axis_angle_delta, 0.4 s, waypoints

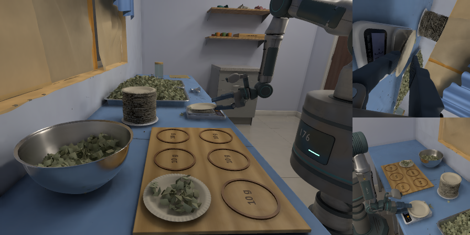R 360 -460 84, 94 -14 -30, 30 -4 95, 26. Base. Camera 617 531 342, -6 -94 -33, -100 5 3

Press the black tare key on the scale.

position: -0.3 0.0 -1.5; rotation: 0.15 0.99 0.02 8.4
base: 0.0 0.0 0.0
